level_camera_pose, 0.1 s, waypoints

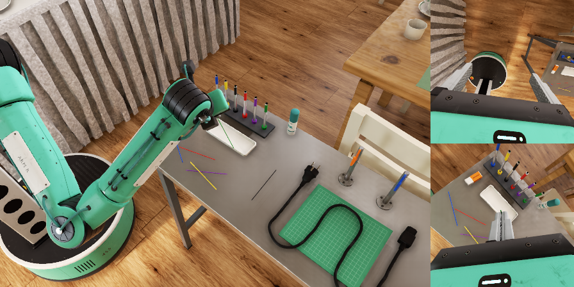R -36 639 574, 21 80 56, 91 -38 19, 1. L -301 430 1061, 0 100 0, 75 0 -66, 110. Camera 821, -4 80 60, 100 5 0
R491660393521580556591462519001 L425607515500600500575500434110

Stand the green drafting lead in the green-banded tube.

R497654396524571566595468500000
